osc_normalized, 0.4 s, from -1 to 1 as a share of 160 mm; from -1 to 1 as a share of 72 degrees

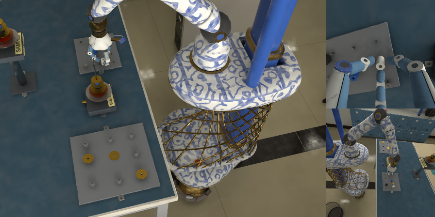R 465 -172 837, 0 0 -100, 70 72 0, 27, tips 0 -22 147, 19 11 147, -18 11 147. Base. Camera 525 939 2028, -17 -55 -82, -97 25 3

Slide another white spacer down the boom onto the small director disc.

[-0.001, -0.001, -0.006, 0.000, 0.000, 0.000, 0.75, 0.000, 0.030, -0.002, -0.033, -0.019, -0.001, 0.030, -0.019, 0.000, 0.000, 0.000, 0.000]
